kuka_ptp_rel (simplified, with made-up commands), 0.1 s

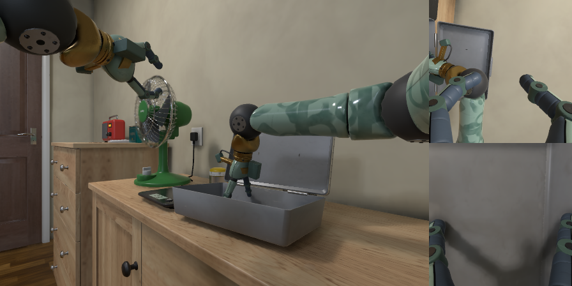R joints 82 74 -74 88 75 -75 94, 455 -412 830, 28 -12 -95, 16 -97 18, 83, tips 0 -50 97, 0 52 96. L joints 101 8 -82 95 30 -26 -115, 443 -224 1055, 43 -90 -7, 7 -5 100, 30, tips 0 21 96, 0 -20 97. Torso joints 255. Head -40 0. Camera 107 -58 955, 76 -64 0, -64 -76 0

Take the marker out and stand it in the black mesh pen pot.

R: SET_index({index_x 0.0, index_y -1.4, index_z 0.8})
L: GRIP(29.8)
